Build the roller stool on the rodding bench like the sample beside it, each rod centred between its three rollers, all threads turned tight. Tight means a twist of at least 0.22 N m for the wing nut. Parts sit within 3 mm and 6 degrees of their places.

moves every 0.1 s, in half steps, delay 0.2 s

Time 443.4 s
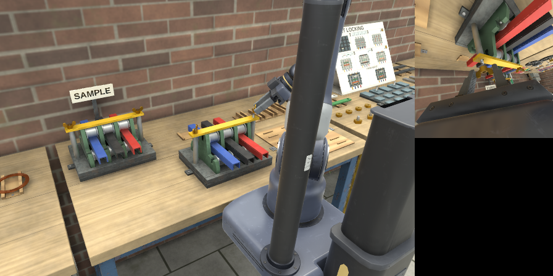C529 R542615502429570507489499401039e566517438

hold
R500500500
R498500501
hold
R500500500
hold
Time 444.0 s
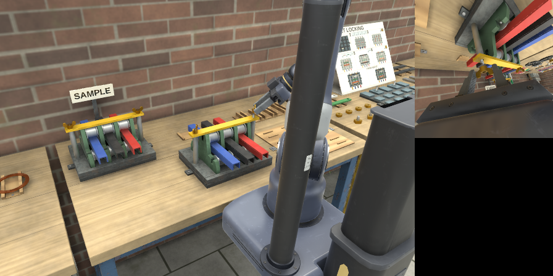C529 R542616503429570506490499401039e566517438

hold
R500504500
R497508499498500501500
R496508500
R496508500
R496508502
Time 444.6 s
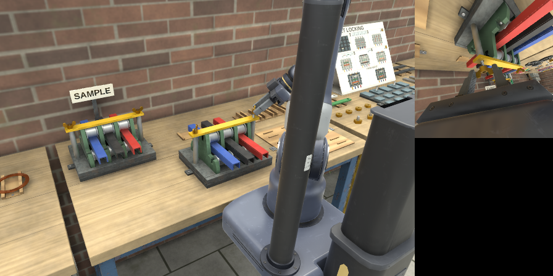C529 R542617502429570506490498401039e566517439

R498508501
R500508500
R500508500
hold
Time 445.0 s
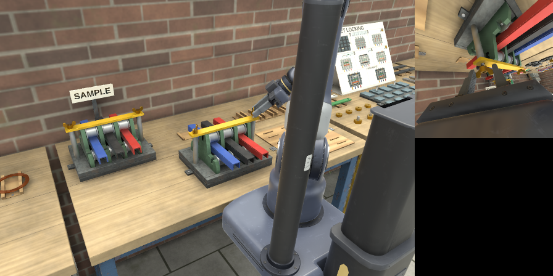C529 R541619503429570506490498401039e567518440

hold
R500502500500500500513
hold
hold
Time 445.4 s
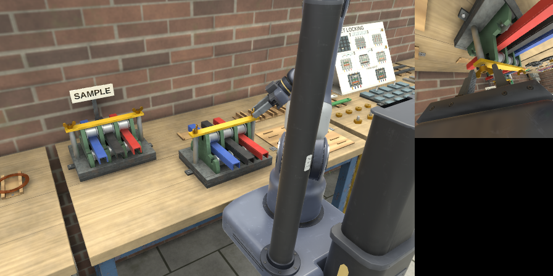C529 R541619503429570506490498401039e567518441

hold
R499500498498500492500
R499500498499500478500
R500500500498498468500
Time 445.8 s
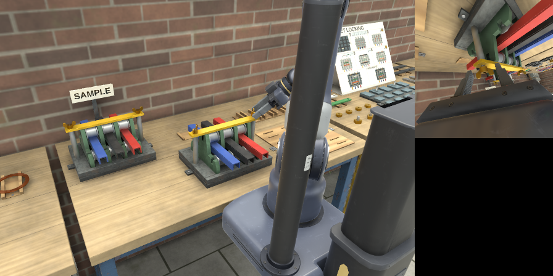C529 R541620503429571506490498401052e567518441

R500502500498498466500
R500502500496500467500
R500502500495500465500
R502502499497500464500
